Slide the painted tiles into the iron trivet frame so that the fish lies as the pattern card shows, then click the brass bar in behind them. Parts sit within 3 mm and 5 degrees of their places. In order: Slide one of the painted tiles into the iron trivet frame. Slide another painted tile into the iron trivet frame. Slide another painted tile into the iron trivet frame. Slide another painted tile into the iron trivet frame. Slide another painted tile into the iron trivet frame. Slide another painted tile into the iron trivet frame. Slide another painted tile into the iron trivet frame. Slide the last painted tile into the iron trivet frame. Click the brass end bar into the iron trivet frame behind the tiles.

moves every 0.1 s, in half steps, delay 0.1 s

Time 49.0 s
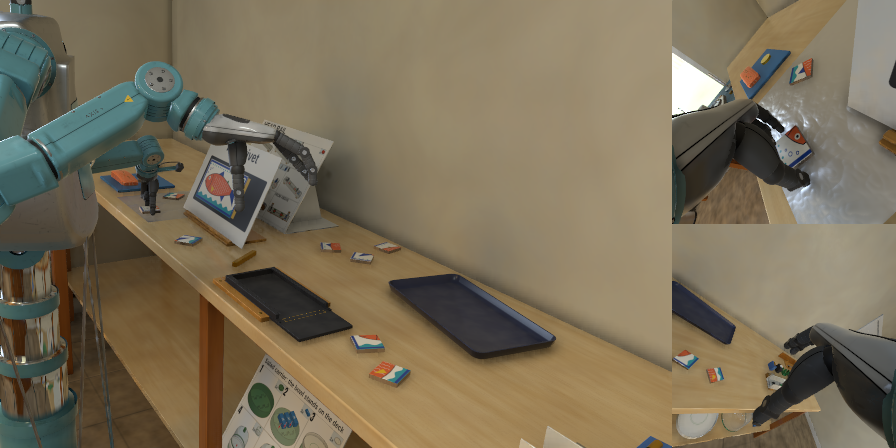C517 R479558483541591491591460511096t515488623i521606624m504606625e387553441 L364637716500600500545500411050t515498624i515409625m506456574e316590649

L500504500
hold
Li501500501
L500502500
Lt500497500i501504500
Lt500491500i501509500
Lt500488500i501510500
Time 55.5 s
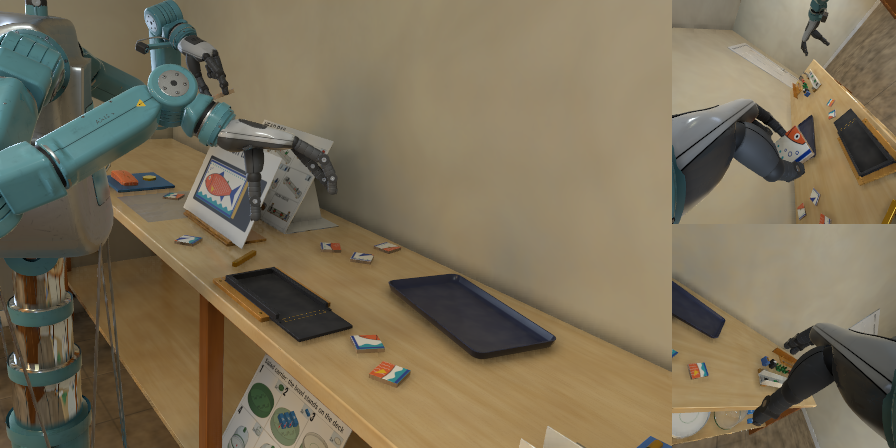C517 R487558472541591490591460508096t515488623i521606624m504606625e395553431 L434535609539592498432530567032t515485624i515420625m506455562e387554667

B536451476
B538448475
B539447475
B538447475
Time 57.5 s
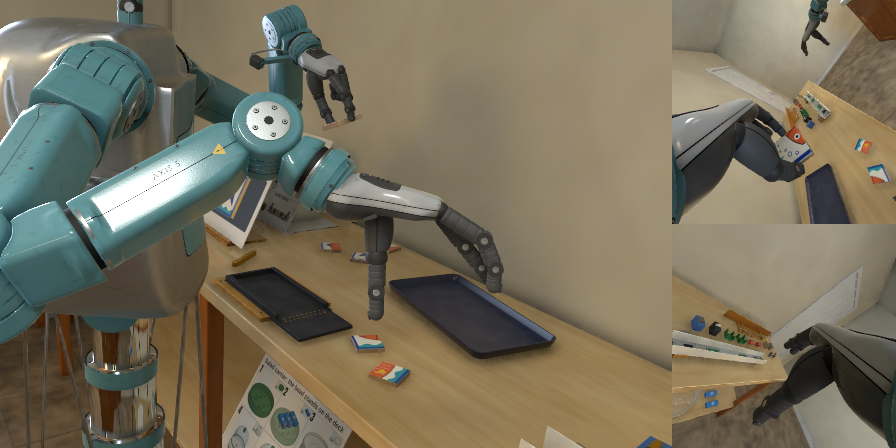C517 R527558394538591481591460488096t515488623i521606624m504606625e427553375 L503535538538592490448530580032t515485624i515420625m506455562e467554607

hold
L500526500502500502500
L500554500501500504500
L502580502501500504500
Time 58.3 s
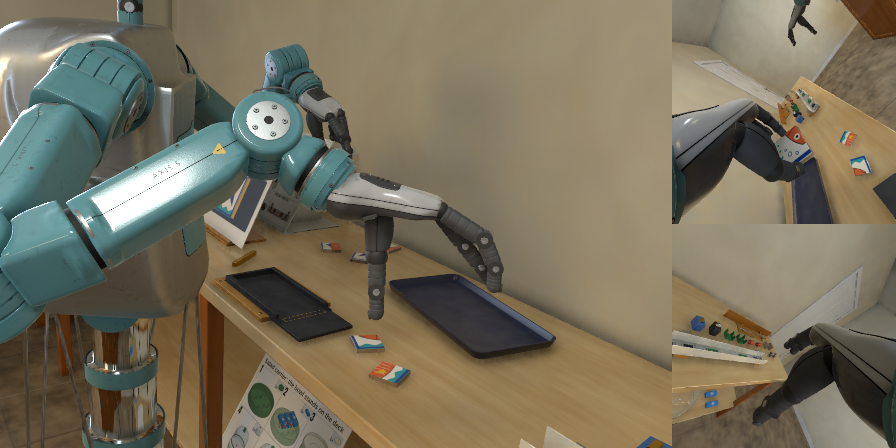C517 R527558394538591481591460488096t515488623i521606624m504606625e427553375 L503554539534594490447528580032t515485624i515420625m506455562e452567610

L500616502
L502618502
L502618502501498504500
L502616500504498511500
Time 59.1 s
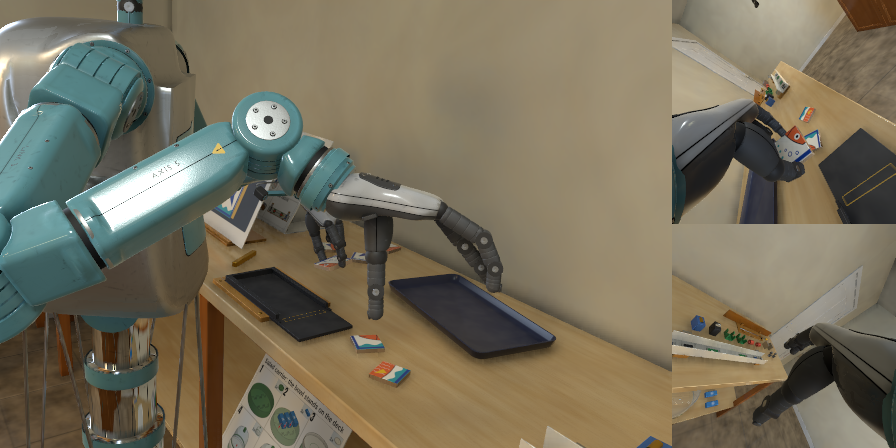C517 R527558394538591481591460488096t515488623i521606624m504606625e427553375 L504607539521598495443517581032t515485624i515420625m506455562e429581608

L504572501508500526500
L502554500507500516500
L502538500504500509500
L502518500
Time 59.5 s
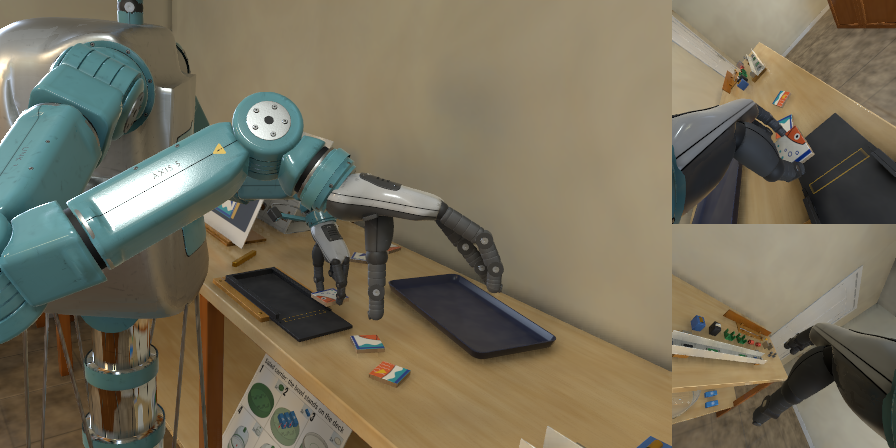C517 R527558394538591481591460488096t515488623i521606624m504606625e427553375 L504624539501600500442500581032t515485624i515420625m506455562e434583602

L500506500
L500502500
hold
hold
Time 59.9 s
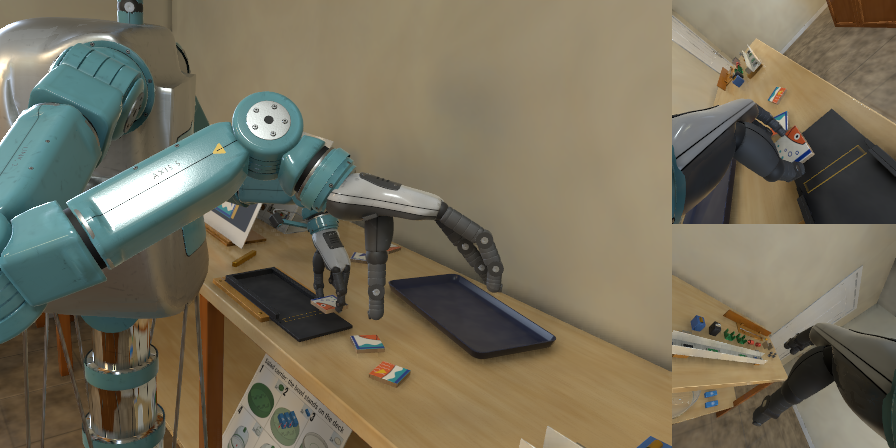C517 R527558394538591481591460488096t515488623i521606624m504606625e427553375 L504626539499600501442499581032t515485624i515420625m506455562e434584601

hold
L498518502
L495538503
L493542503
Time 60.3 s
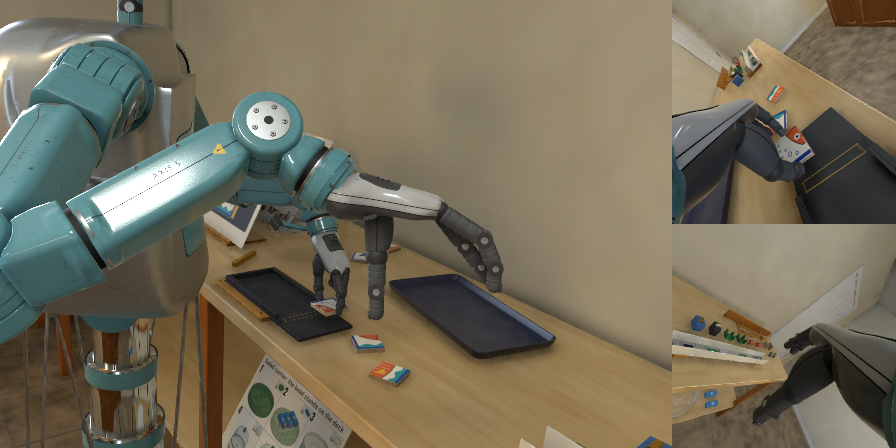C517 R527558394538591481591460488096t515488623i521606624m504606625e427553375 L504628540500600501442499581032t515485624i515420625m506455562e434584601

L495534505
L492520510
L489510514
L491504512
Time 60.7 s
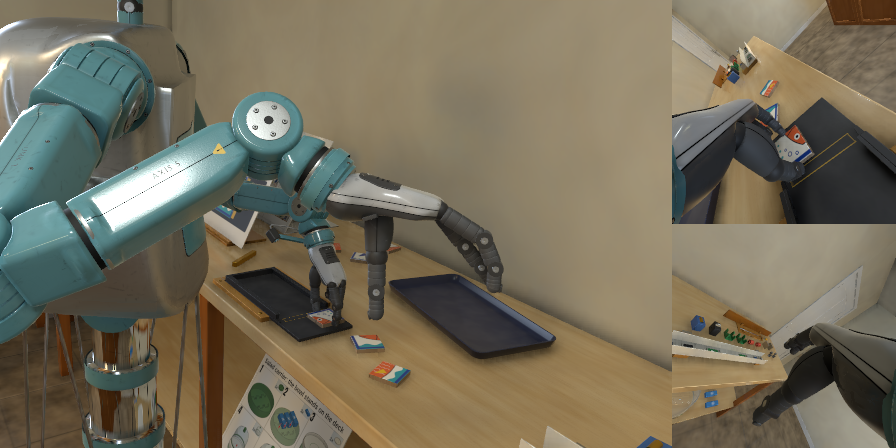C517 R527558394538591481591460488096t515488623i521606624m504606625e427553375 L503635541500600501442499581032t515485624i515420625m506455562e431585601

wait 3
Lt501493499i501507499
Lt501500500i500501500
Lt500501500i500499500
Lt500501500i500498500
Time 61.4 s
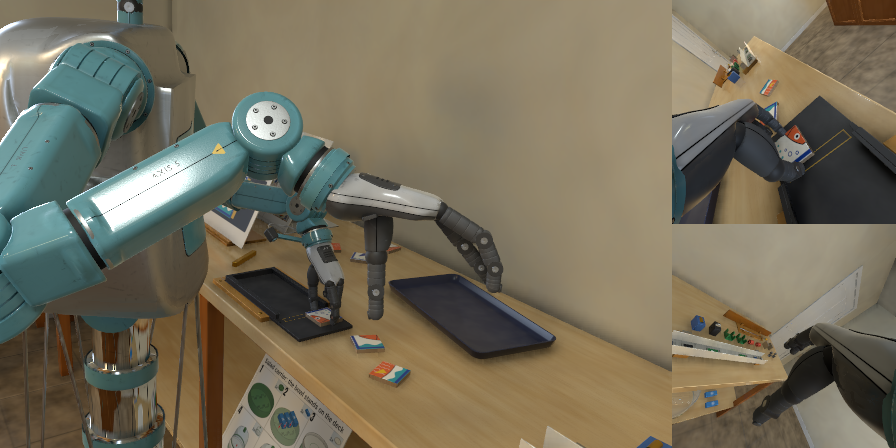C517 R527558394538591481591460488096t515488623i521606624m504606625e427553375 L502635542500600501442499581033t516485624i515420625m506455562e430584602

Lt500502500i500497500
Lt500502500i500497500
Lt499509500i500492500m500501504
Lt499510500i500491500m500501506
Lt499509500i500491500m500500506
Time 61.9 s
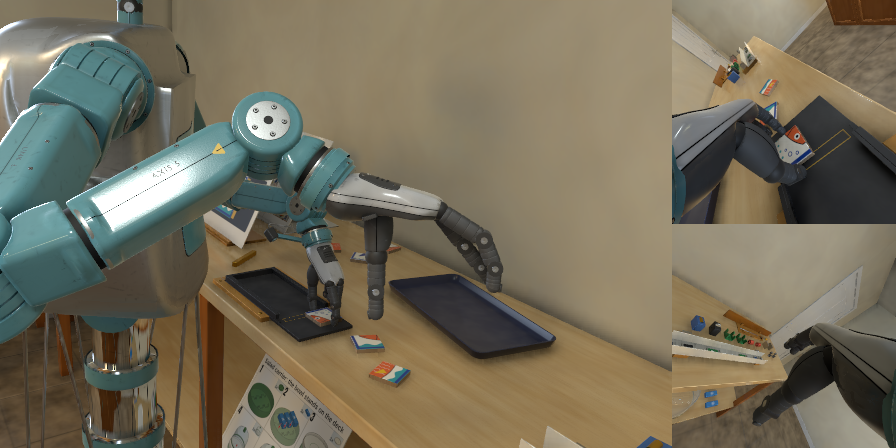C517 R527558394538591481591460488096t515488623i521606624m504606625e427553375 L502635542500600501442499581039t515489624i515416625m506456563e430584602

Lt500504500m500500506
Lt500499500m500500506
L498500500502500502500i500503500
L497496495507500506500t501492501i501510501m500500501
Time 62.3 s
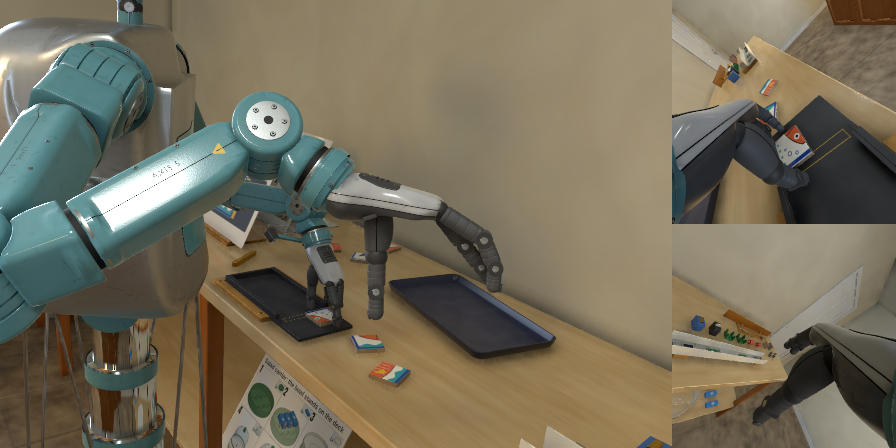C517 R527558394538591481591460488096t515488623i521606624m504606625e427553375 L502635542500600501442499581050t515497624i515407625m506456572e430584602

L496492491516502512500t501488500i501515501m500500497
L492492490521502515500t501487500i501515500
L489492493523500515500t500504499i500497499m500500502
L487494501520500513500i499490499
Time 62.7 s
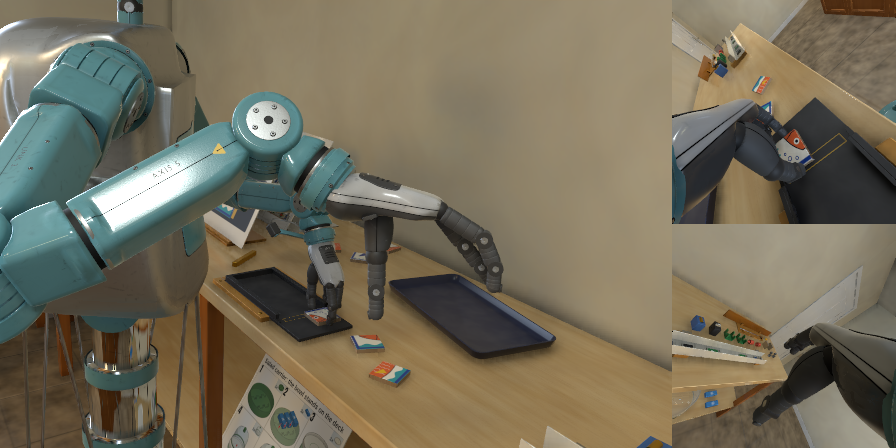C517 R527558393538591481591460488096t515488623i521606624m504606625e427553375 L500633541491599512443485581031t516485625i516422626m506456570e435585600

L490496508512500509500i499490500
L491498514i500495500
L490500518i500498500
L487502524i500499500
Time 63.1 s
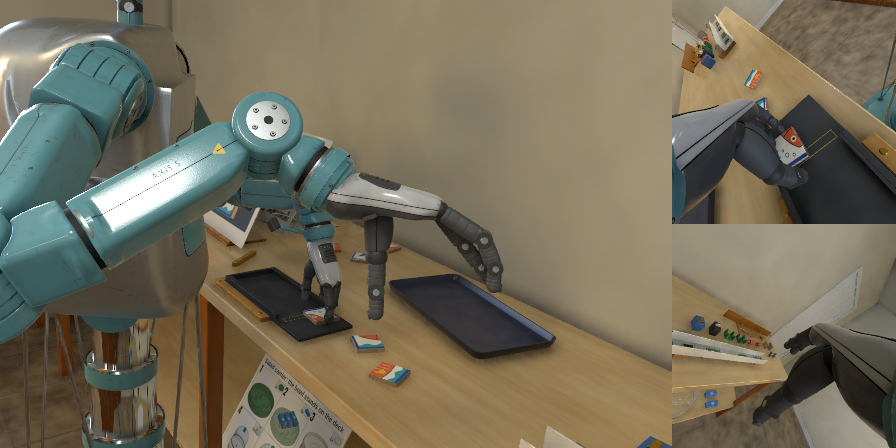C517 R527558394538591481591460488096t515488623i521606624m504606625e427553375 L497632543486597519444476579046t515494624i515411625m506456574e437584599

L486502528
L482502535i500501500
L477502540
L468502550
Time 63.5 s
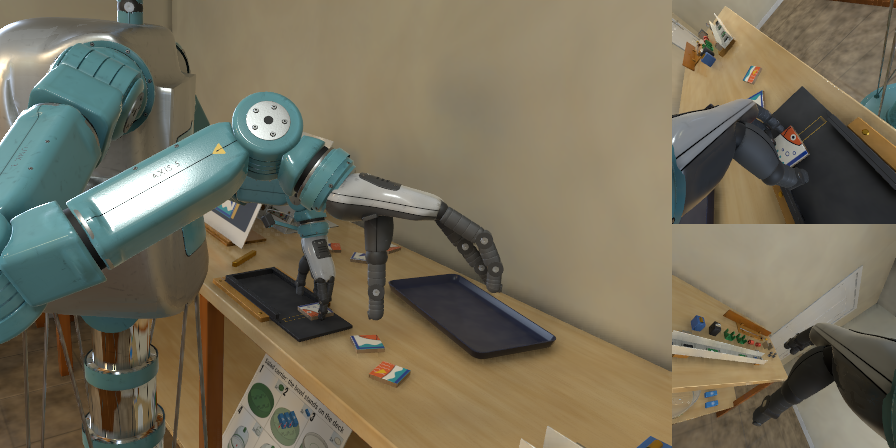C517 R527558393538591481591460488096t515488623i521606624m504606625e427553375 L494632549486597519444476579047t515495624i515410625m506456574e433582604

L460502559i501502500
L455502566
L454502570
L453500572i500501501
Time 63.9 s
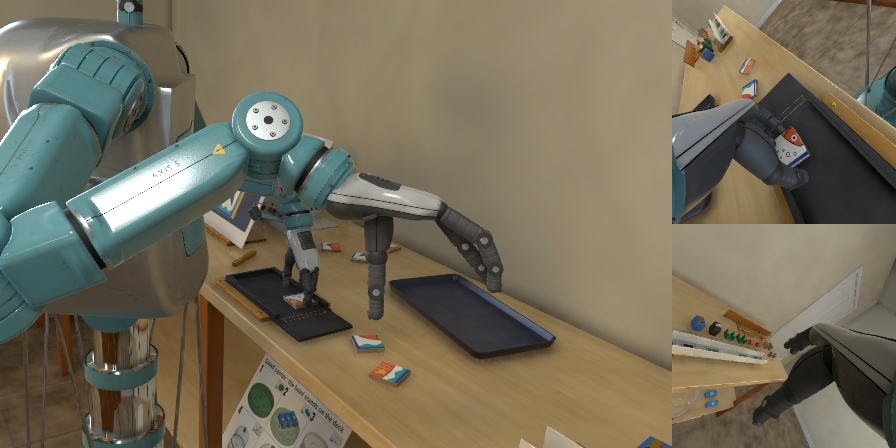C517 R527558394538591481591460488096t515488623i521606624m504606625e427553375 L485632562486597519444476579046t515495624i516411625m506456574e424577614

L451500571
L451502571
L452502569
L457502566i500502500
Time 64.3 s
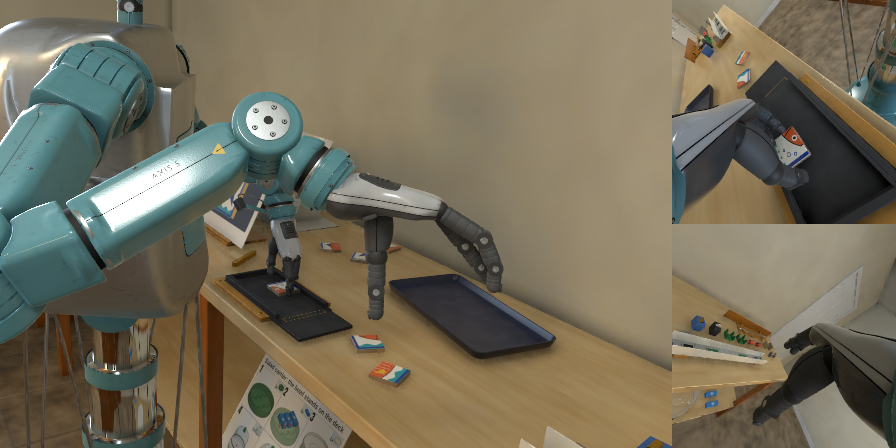C517 R527558394538591481591460488096t515488623i521606624m504606625e427553375 L475632577487597519444477579046t515495624i515412626m506456574e413564625

L463502555
L472502543i499501500
L481502529
L489502520502500500500
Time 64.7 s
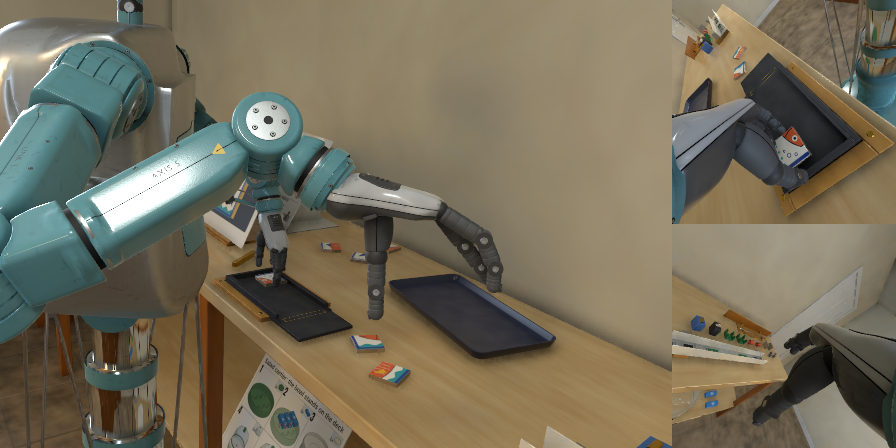C517 R527558394538591481591460488096t515488623i521606624m504606625e427553375 L468632587486597519444477579045t515495624i515413626m506456574e408550632

L495502515
L495502511i500501499
L496502509
hold
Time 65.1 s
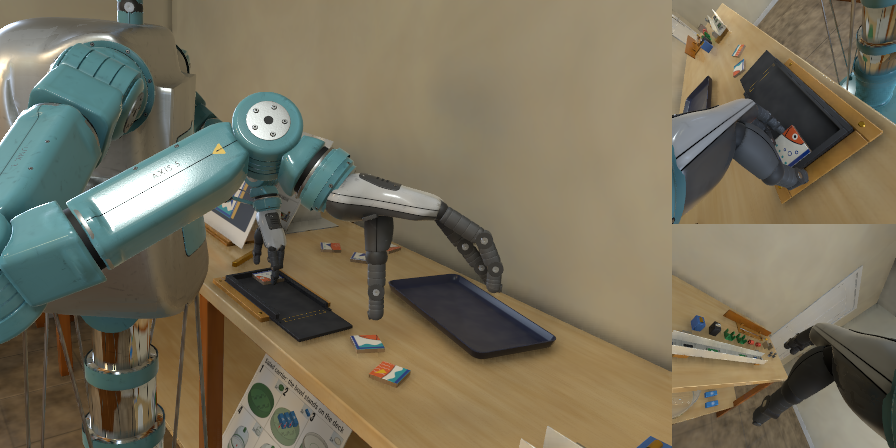C517 R527558394538591481591460488096t515488623i521606624m504606625e427553375 L466632590486597519444476579046t515495624i514411625m506456574e408546634

hold
hold
L502476498500498500500i501503501e499484506
L506452491501494496500e502466511
L523450468498486483500i501504501e495482505
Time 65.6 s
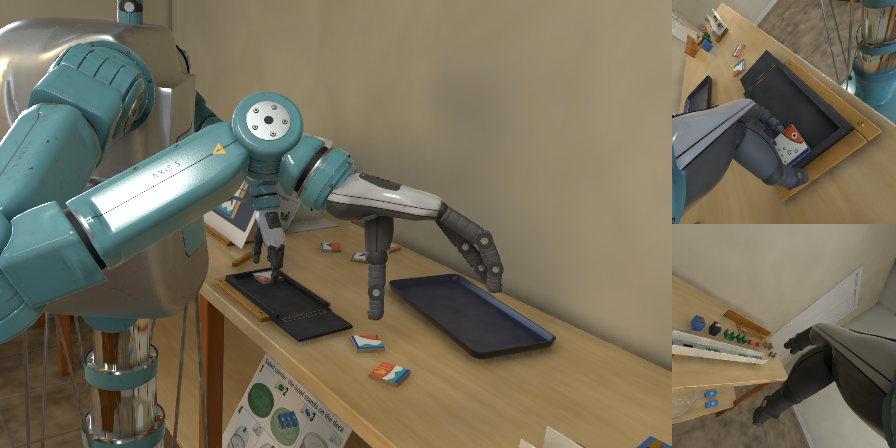C517 R527558394538591481591460488096t515488623i521606624m504606625e427553375 L466631590486597519443476579046t515495624i515411625m506456574e408545635

L541462444492480470500i500500501
L550478433486474460500i500499500
L552488432483472455500
L554494432479468454500
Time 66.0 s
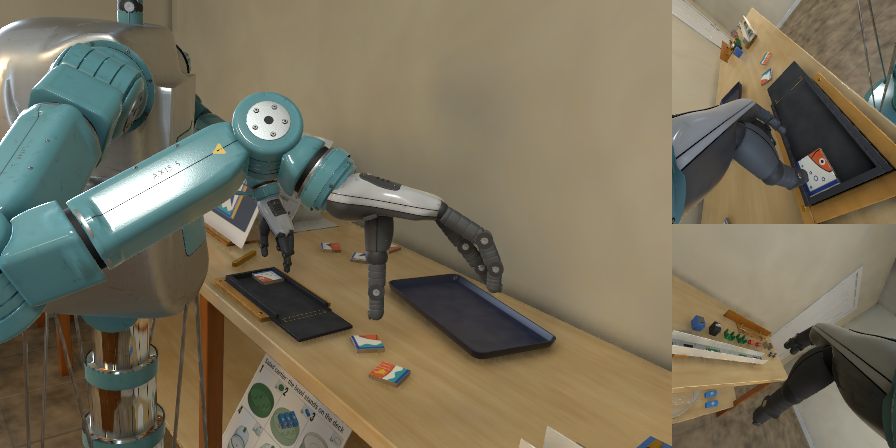C517 R527558394538591481591460488096t515488623i521606624m504606625e427553375 L475623580503599514430492571045t515495624i515413626m506456574e404548633

L557496429477464458500
L563500422476458472500
L570502415474456486500
L575502410475454494500
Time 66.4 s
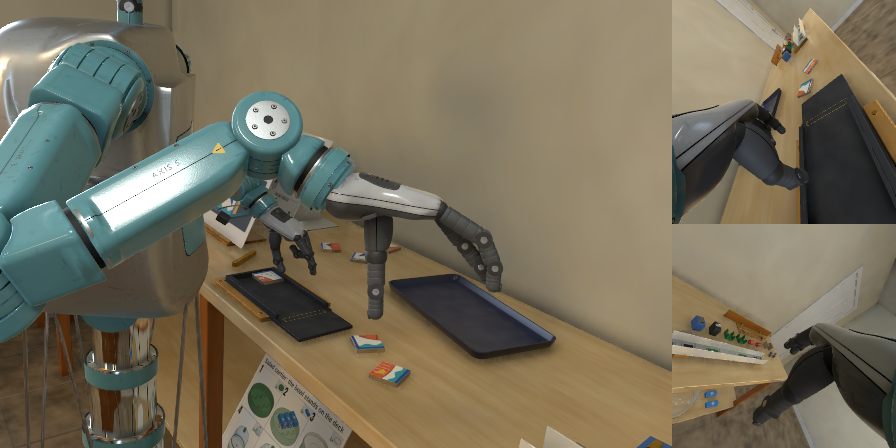C517 R527558394538591481591460488096t515488623i521606624m504606625e427553375 L488622565528596503416523548045t515495624i515412626m506456574e392574612

L575502410476452499500
L575502410481454512500e565568328
L575502410488458526500e608544366
L575502414495462534500e635520407
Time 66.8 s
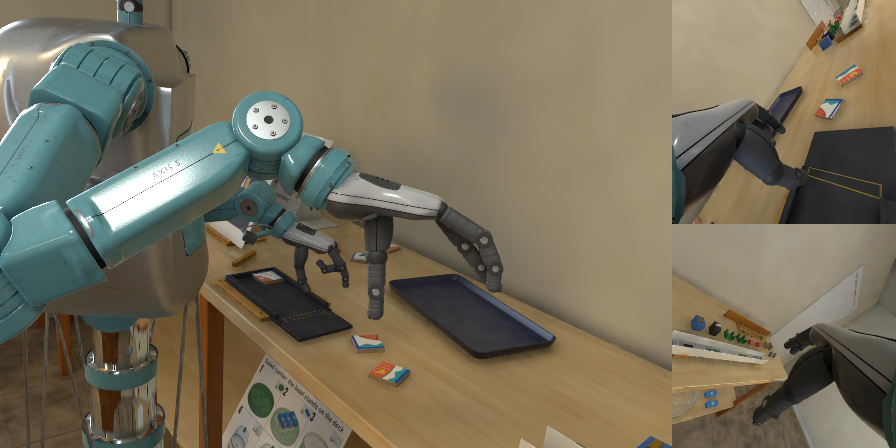C517 R527558394538591481591460488096t515488623i521606624m504606625e427553375 L504622546527596496405527513045t515495624i515412626m506456574e401594576

L569502421500464535500e644500434
L558504433504472530500e629486453
L547508445503478521500e602480467
L531514462502484511500e564484481
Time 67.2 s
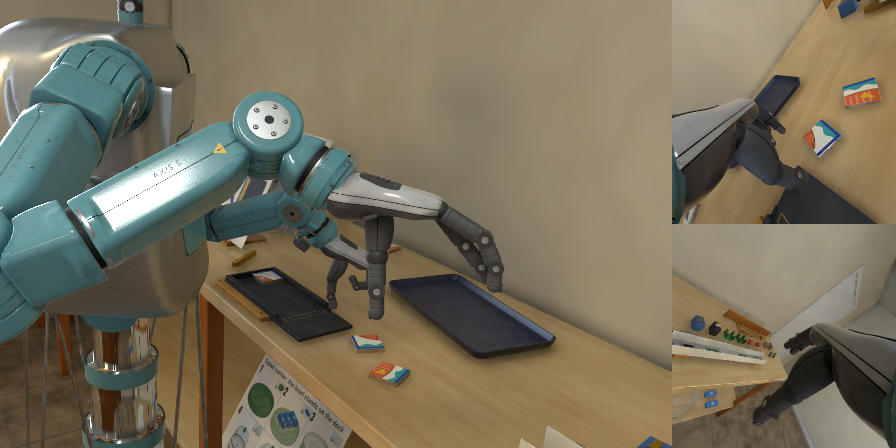C517 R527558394538591481591460488096t515488623i521606624m504606625e427553375 L516623531507600498401506489045t515495624i515412626m506456574e429595560

L519516478499490504500e532490493
L508512492e516496503
L503506497e510498510
L500504500500500500500e509498514
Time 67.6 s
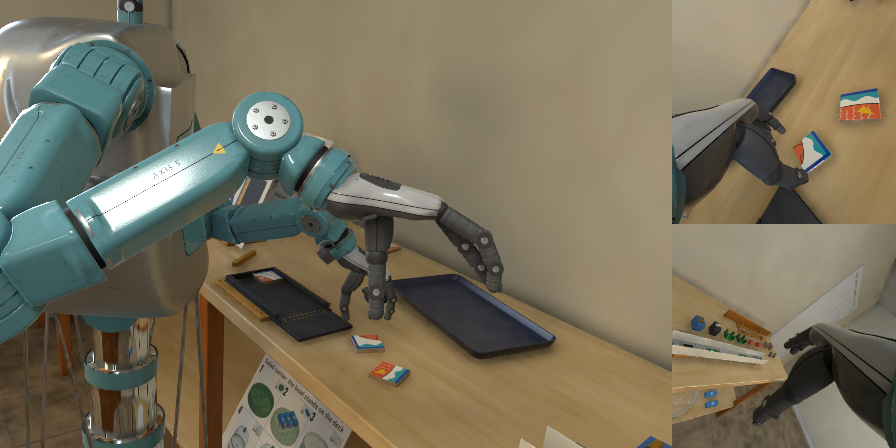C517 R527558394538591481591460488096t515488623i521606624m504606625e427553375 L522626524499600500402499478045t515495624i515412626m506456574e439593558

L500502500e509498514
hold
hold
hold
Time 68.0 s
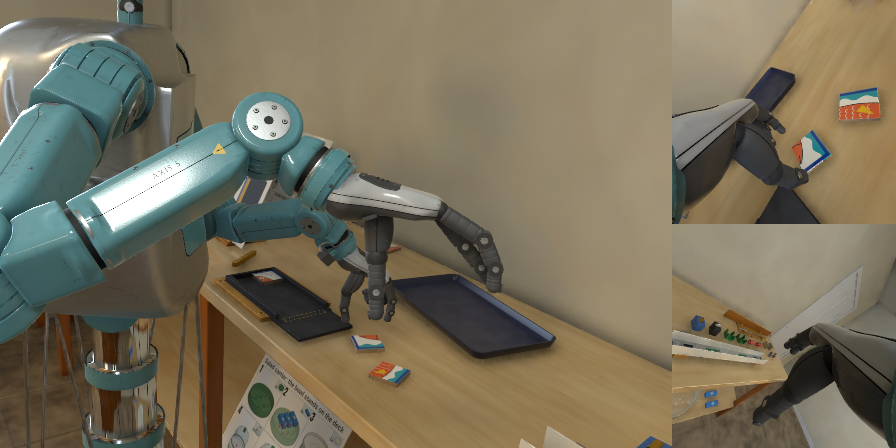C517 R527558394538591481591460488096t515488623i521606624m504606625e427553375 L522626524499600500402499478045t515495624i515412626m506456574e440593561

L502516492e508498508
L503532486e514496511
L505542487e509496504
L503544488e501498496
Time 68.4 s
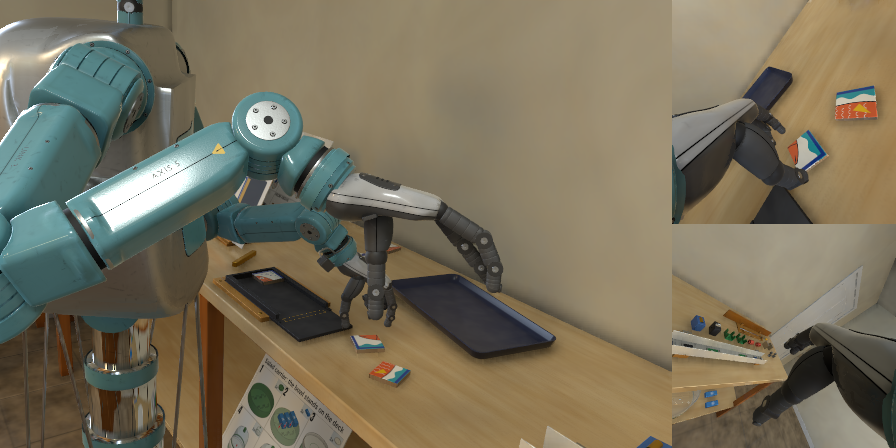C517 R527558394538591481591460488096t515488623i521606624m504606625e427553375 L523630522499600500402499478045t515495624i515412626m506456574e442592562

L500536492e499500496
L499526496
L500514500
L500506500
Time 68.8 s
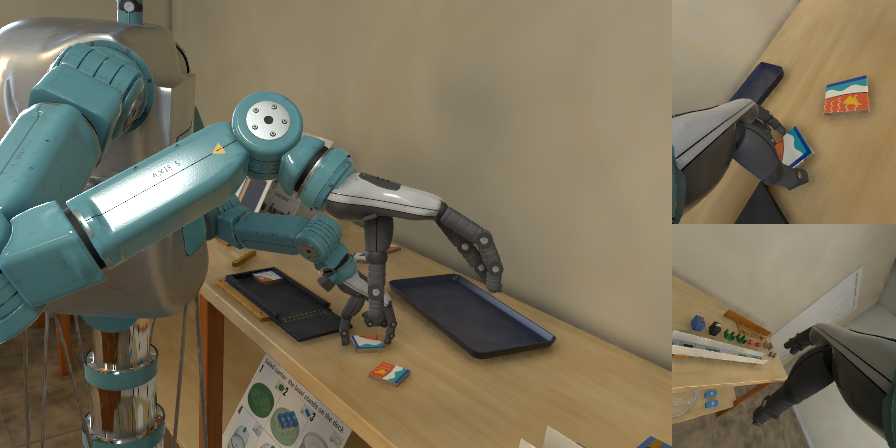C517 R527558394538591481591460488096t515488623i521606624m504606625e427553375 L523637521499600500402499478045t515495624i515412626m506456574e442592561

Li500499500
hold
Lt500496501i500502500
Lt500490500i500508500
Lt500488500i501512500
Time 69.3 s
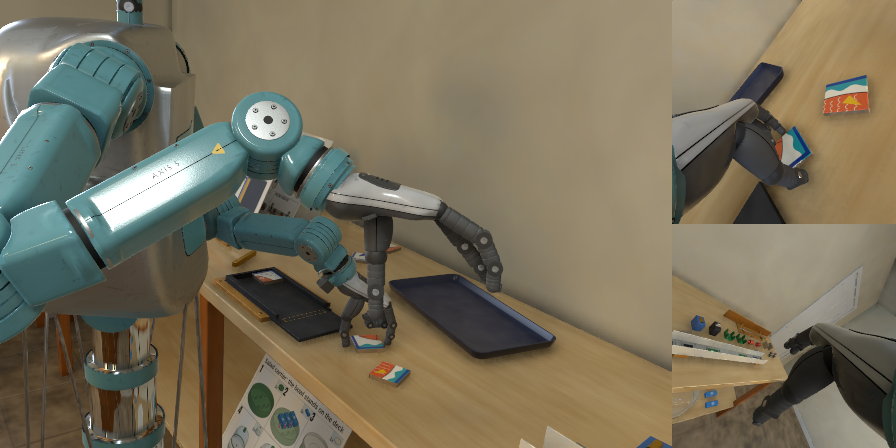C517 R527558394538591481591460488096t515488623i521606624m504606625e427553375 L523637520500600500402500478045t515495624i515413625m506456574e442592561

Lt500489500
Lt500499500i501503500
Lt500496500i501507500m500500498
Lt500491499i501512499m500500497
Lt500489499i501513499m500500497
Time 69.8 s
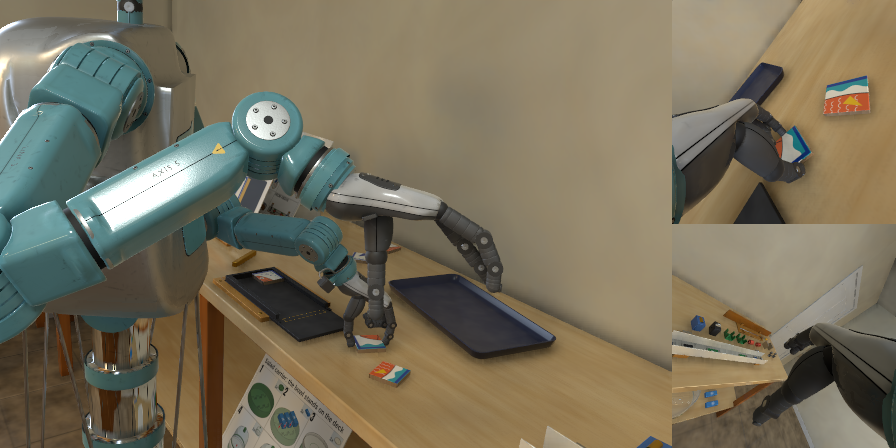C517 R527558394538591481591460488096t515488623i521606624m504606625e427553375 L524637520500600500402500478033t516486624i515418626m506456574e442592561

L498504502t500487498i501515498m500500497
L498496502i501515498m500500497
L498486502t501488498m500500497
L500470500t501487498m500500497
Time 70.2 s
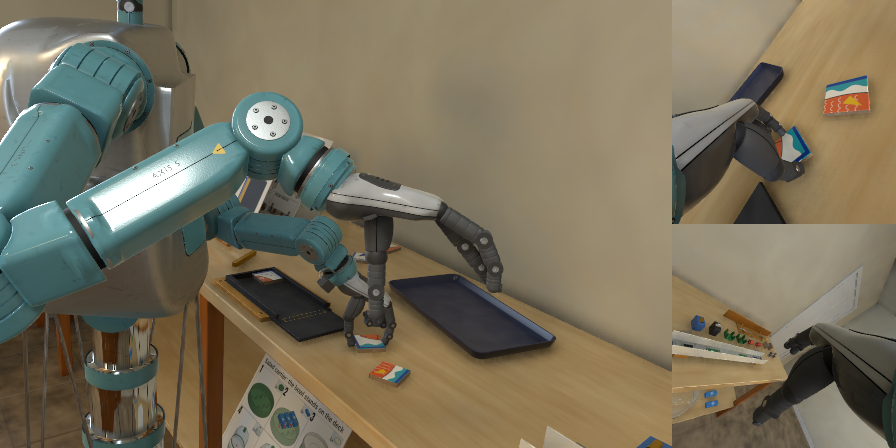C517 R527558394538591481591460488096t515488623i521606624m504606625e427553375 L523637521499600500402499478032t515484624i515420625m506456570e442592561

L500458500m500500497e514494509
L500454498e523492517
L500458500m500500497e522492513
L500474500
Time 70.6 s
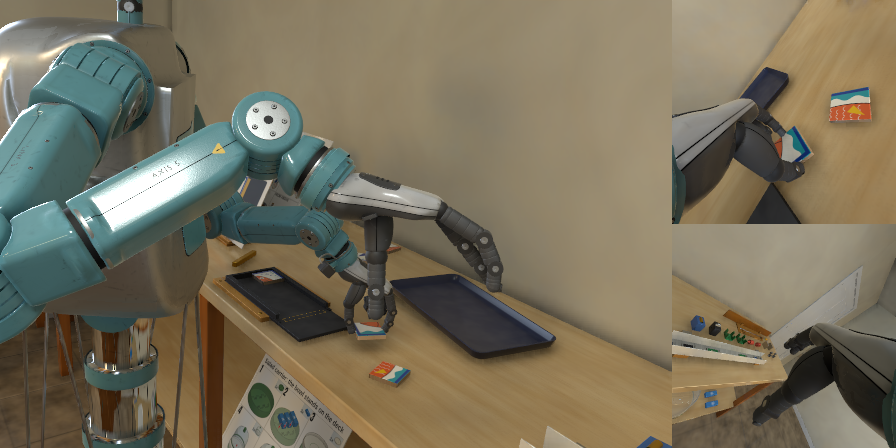C517 R527558394538591481591460488096t515488623i521606624m504606625e427553375 L523629521499600500402499478032t515485624i515420625m506456566e444591563

hold
Lm500499498
hold
hold
Le523488526
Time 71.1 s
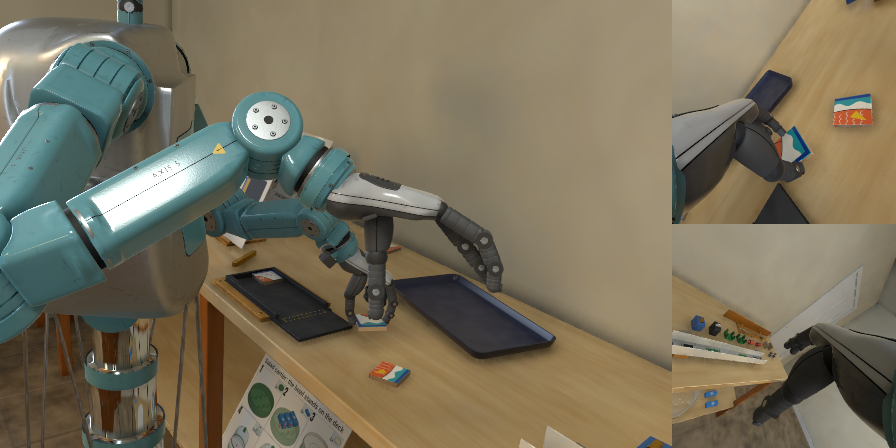C517 R527558394538591481591460488096t515488623i521606624m504606625e427553375 L523626521499600500402499478032t515485624i515420625m506455563e445591564

L500500498e544476549
Le555466555
Le556460551
Le555456545
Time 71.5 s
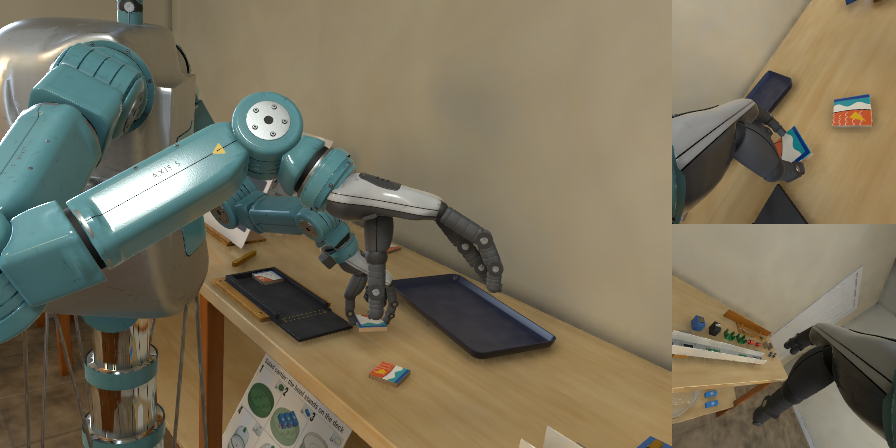C517 R527558394538591481591460489096t515488623i521606624m504606625e427553375 L523626520500600500402500478032t515485624i515420625m506455562e453586572

Le555452539
Le554446533
L500498500e554442526
Le551440520
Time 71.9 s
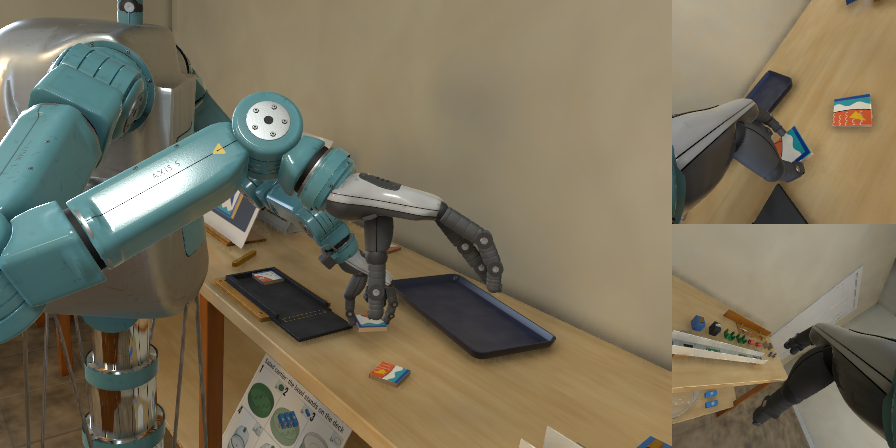C517 R527558394538591481591460488096t515488623i521606624m504606625e427553375 L523626520500600500402500478032t515485624i515420625m506455562e464576580

Le550438513
Le548436507
L500500500500500502500e534450502
Le516476500
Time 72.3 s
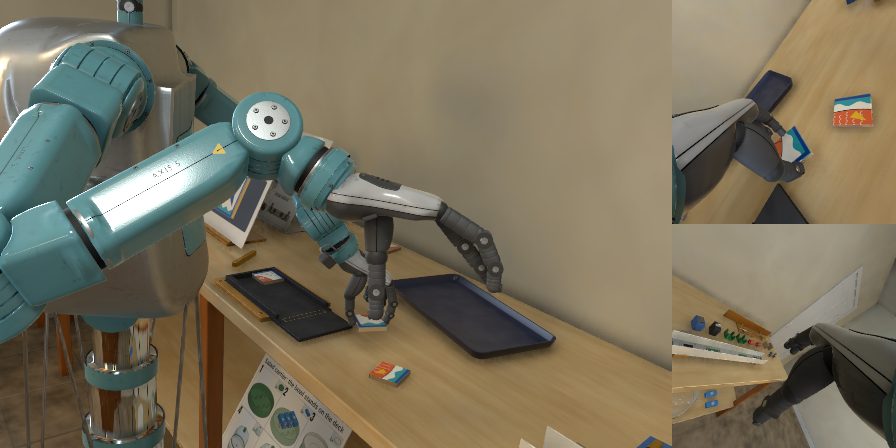C517 R527558394538591481591460488096t515488623i521606624m504606625e427553375 L523626521500600500402500478032t515485624i515420625m506455562e475563583

hold
hold
hold
L487486503500512500500
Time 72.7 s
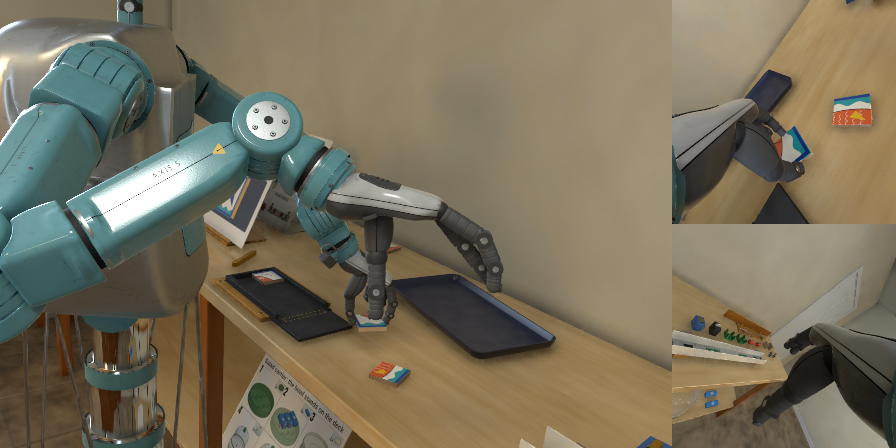C517 R527558394538591481591460488096t515488623i521606624m504606625e427553375 L523626521499600500402499478032t515485624i515420625m506455562e477560583

L474476508500528500500
L460478514500542500500
L451486518500550500500e485472566
L447492519500556500500e483470568
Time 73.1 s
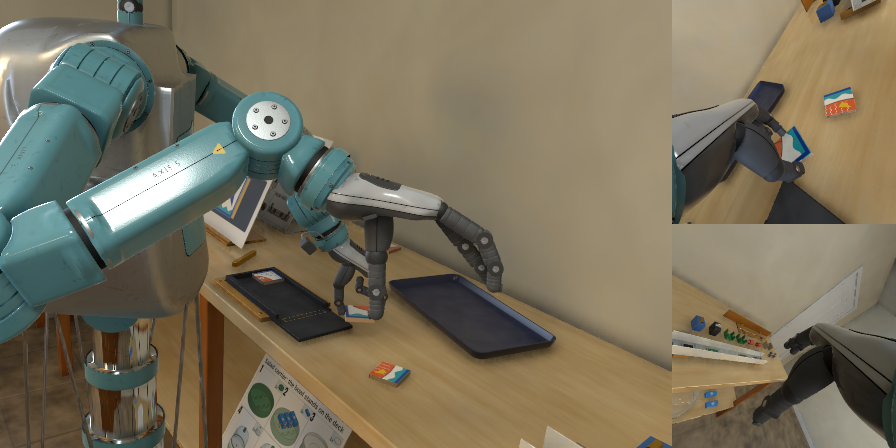C517 R527558394538591481591460489096t515488623i521606624m504606625e427553375 L518623522499600500400499496032t515485624i515420625m506455562e476558591

L447496519500560500500e479470565
L445500518500560502500e476468560
L447500519500560502500e478466552
L447502517500558500500e479466547
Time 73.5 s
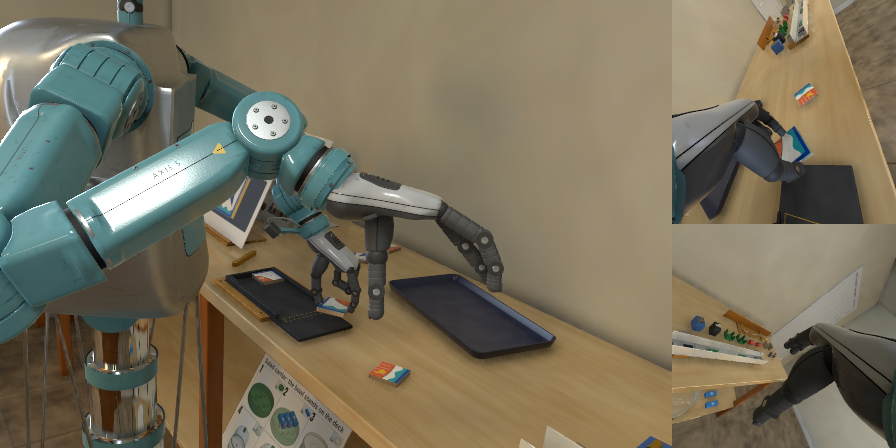C517 R527558394538591481591460489096t515488623i521606624m504606625e427553375 L505622526499600501410499543032t515485624i515420625m506455562e471551604

L449504517500554500500e483468539
L453506516500546502500e487470530
L460512514500538502500e491478521
L473516510500530502500e498484510
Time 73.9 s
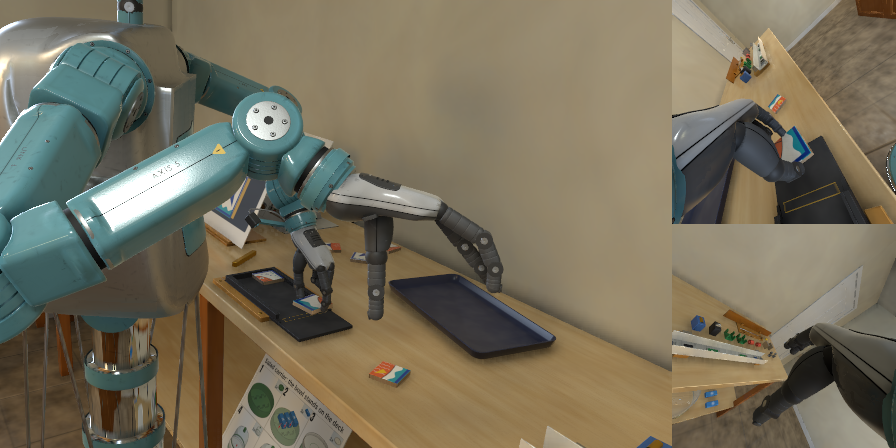C517 R527558394538591481591460488096t515488623i521606624m504606625e427553375 L495623530500600501432499573032t515485624i515420625m506455562e467545613

L484518507500522502500e502492502
L493512503e502498498
L498506500e502500498
L500502498500500500500
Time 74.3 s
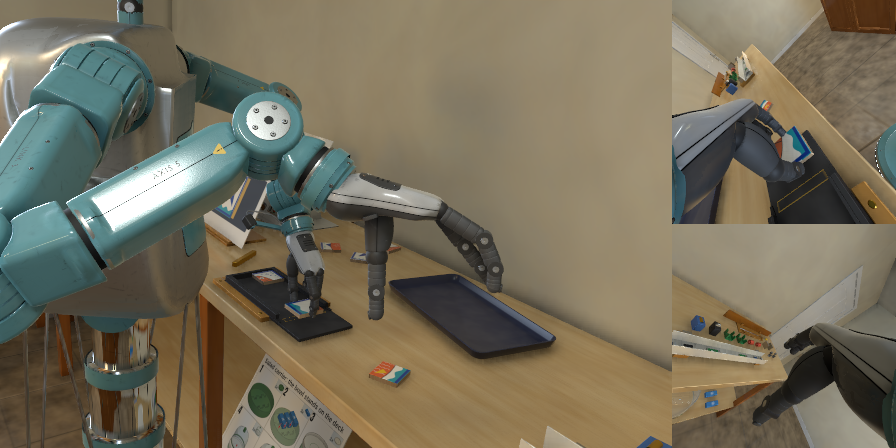C517 R527558394538591481591460488096t515488623i521606624m504606625e427553375 L492626531499600501442499581032t515485624i515420625m506455562e467543614

hold
L500500500
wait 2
L501518504
L500538508
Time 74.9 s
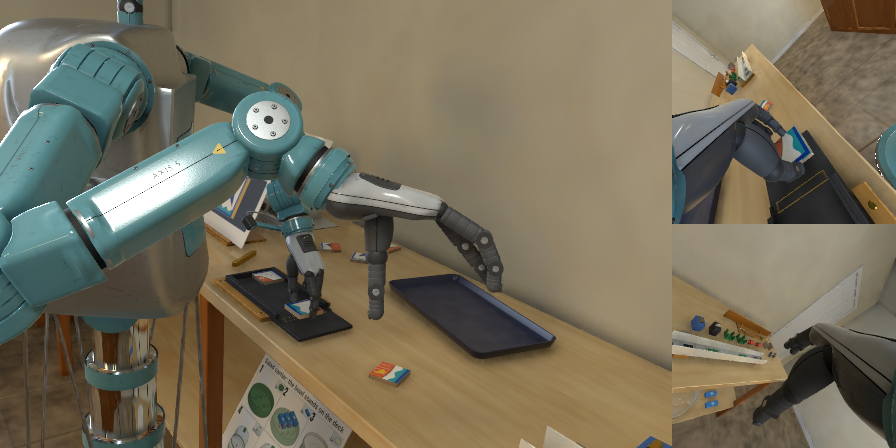C517 R527558394538591481591460488096t515488623i521606624m504606625e427553375 L492626531499600501442499581032t515485624i515420625m506455562e467543614

L500542508
L498534508
L493520511
L491510514
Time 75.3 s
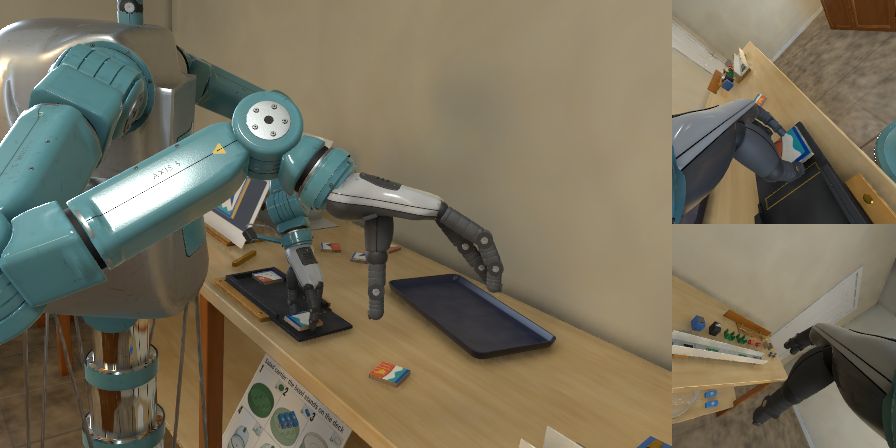C517 R527558394538591481591460488096t515488623i521606624m504606625e427553375 L492634532499600501442499581032t515485624i515420625m506455562e466548613

L493502511
hold
hold
hold
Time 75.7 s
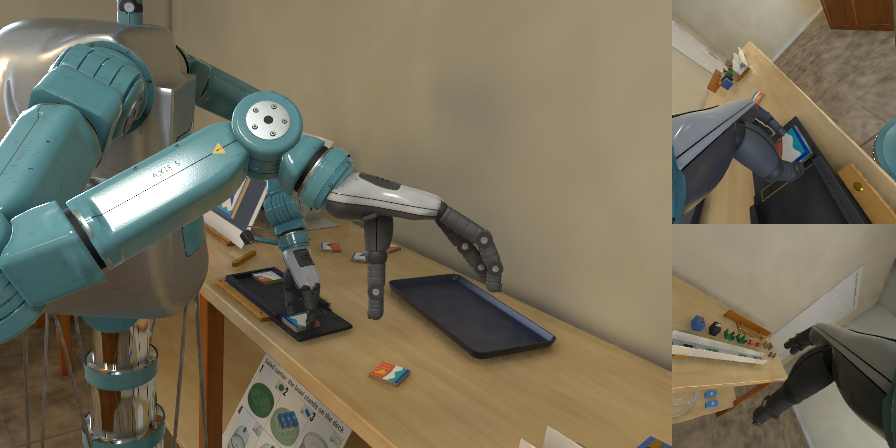C517 R527558394538591481591460488096t515488623i521606624m504606625e427553375 L490635535499600501442499581032t515485624i515420625m506455562e464548615

Lt501493500i501507500
Lt500499500i500500501
Lt500501500i500499500
Lt500501500i500498500
Lt500502500i500498500
Lt500502500i500497500
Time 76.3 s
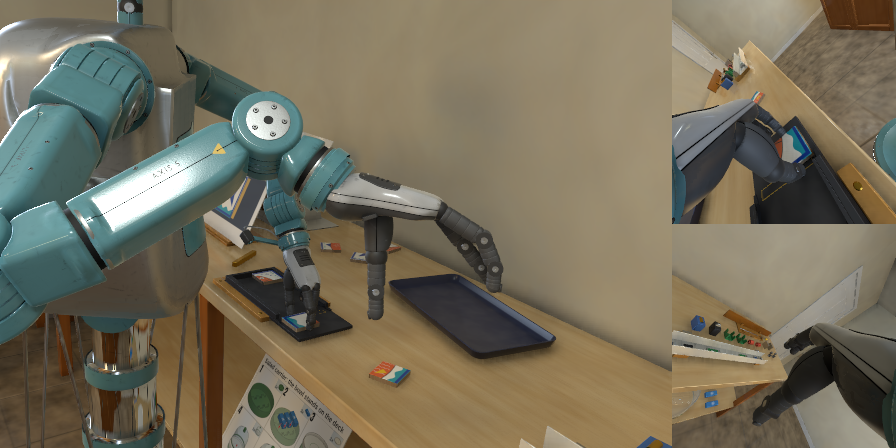C517 R527558394538591481591460488096t515488623i521606624m504606625e427553375 L490635535499600501442499581035t515487624i515418625m506455562e464548615

Lt500508500i500492500m500501504
Lt500507500i501491500m500502507
Li501492500m500501509
Li501495499
Li500498499m500500505
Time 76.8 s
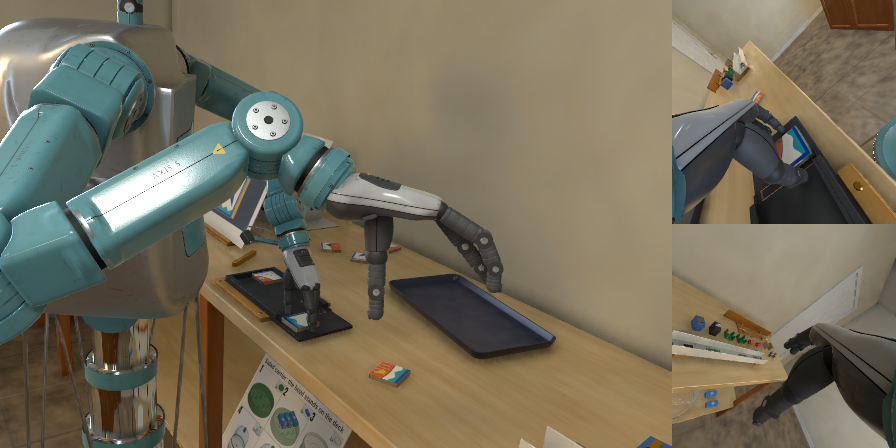C517 R527558394538591481591460488096t515488623i521606624m504606625e427553375 L490635535499600501442499581046t515494625i515409626m506457569e464548615

L500498500502500500500i500500499
L504496501507500504500i500504500m500500502
L510492500516500512500
L514492503521500515500
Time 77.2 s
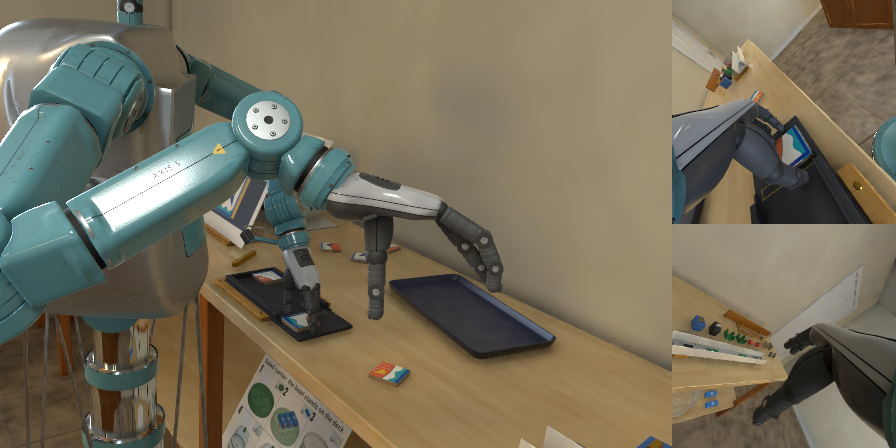C517 R527558394538591481591460488096t515488623i521606624m504606625e427553375 L490635535498600503442497581047t515495624i516409625m506457574e465547614

L513492507521500515500e552450458
L506494512518500512500i499501501e538458468
L499496514512500509500e518476485
L489498514507500506500
